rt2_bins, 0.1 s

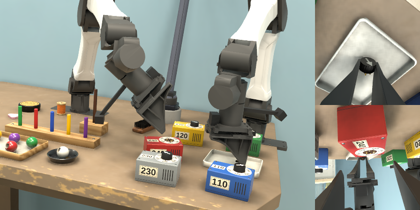R 363 67 89, -28 71 -64, -91 -41 -6, 75. L 312 276 24, -2 0 -100, 94 35 -2, 23. Camera 1200 283 348, -94 -25 -23, -28 96 9

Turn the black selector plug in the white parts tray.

0 128 128 128 128 128 128 0 128 128 128 128 127 128 212
